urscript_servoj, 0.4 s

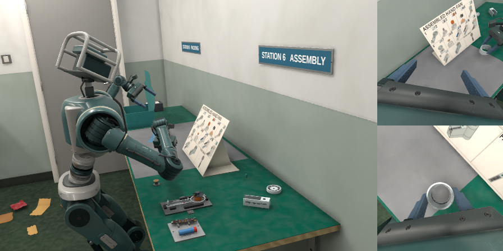R joints 52 10 -69 111 -134 92 27, 369 84 78, 21 33 -92, 85 -52 0, 61. L joints -17 58 65 123 101 -90 135, 350 421 315, 71 -40 -58, -68 -61 -41, 110. Torso joints 373. Base. Camera 45 -1487 694, 26 93 -28, 95 -29 -7
servoj([0.9054, 0.1760, -1.2085, 1.9446, -2.3381, 1.6119, 0.4649]) # right
rq_move(114) # right
servoj([-0.3023, 1.0048, 1.1343, 2.1442, 1.7582, -1.5637, 2.3546]) # left
rq_move(0) # left
set_torso([0.373])
set_base([0.000, 0.000, 0.0000])

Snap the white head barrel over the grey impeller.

servoj([0.8563, 0.4070, -1.1134, 2.1537, -2.3350, 1.6785, 0.6181]) # right
rq_move(138) # right
servoj([-0.3023, 1.0050, 1.1346, 2.1450, 1.7578, -1.5640, 2.3557]) # left
